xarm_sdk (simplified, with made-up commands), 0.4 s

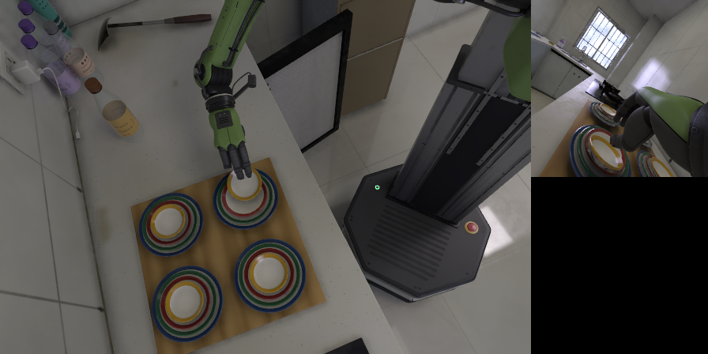R 317 -451 514, 40 35 -85, 64 56 53, 23, tips 15 27 124, 24 65 125, 6 66 125, -10 40 66. Base. Camera 570 -157 1254, -31 -29 -90, -48 87 -11
arm.set_servo_cartesian([316.6, -450.9, 513.7, 147.7, 0.0, 131.1])
arm.set_gripper_position(205)
arm.move_thumb(14.7, 27.4, 124.3)
arm.move_index(23.5, 65.3, 125.4)
arm.move_middle(5.9, 65.8, 125.1)
arm.move_ring(-10.0, 40.2, 65.7)
base.move(0.0, 0.0, 0.0)

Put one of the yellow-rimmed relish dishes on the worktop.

arm.set_servo_cartesian([297.6, -457.0, 515.3, 146.9, -0.1, 133.4])
arm.set_gripper_position(208)
arm.move_thumb(15.0, 27.2, 123.8)
arm.move_index(23.2, 65.2, 124.9)
arm.move_middle(5.9, 66.1, 124.6)
arm.move_ring(-10.0, 40.2, 65.8)
base.move(-0.2, 0.0, 0.0)
